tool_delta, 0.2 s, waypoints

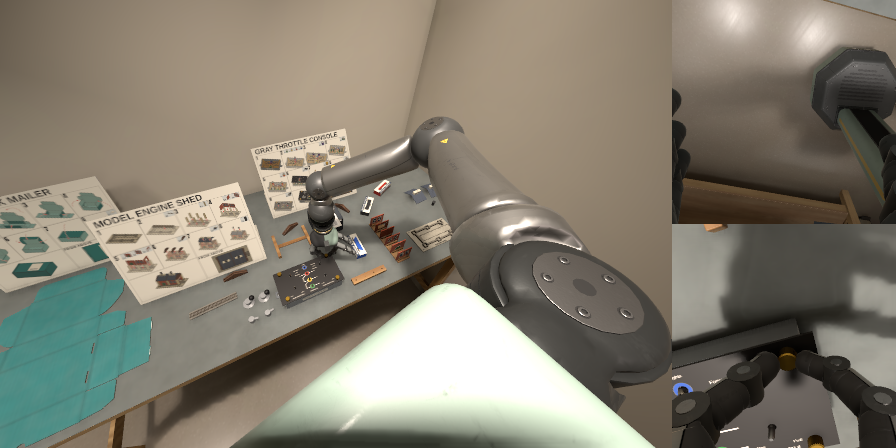R -37 682 451, 1 100 1, 97 -1 24, 9, tips 0 -12 145, 23 98 132, 0 15 146, -23 100 132. L -548 357 -134, 0 100 0, 82 0 57, 126, tips 0 76 145, 23 -74 147, 0 -74 147, -23 -74 147. Base. Head -34 49. Camera 740, 0 75 66, 100 0 0

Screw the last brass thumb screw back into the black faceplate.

R501500500500500509491t500507497i500494504m500489496r500493505 L500500500 B500500500
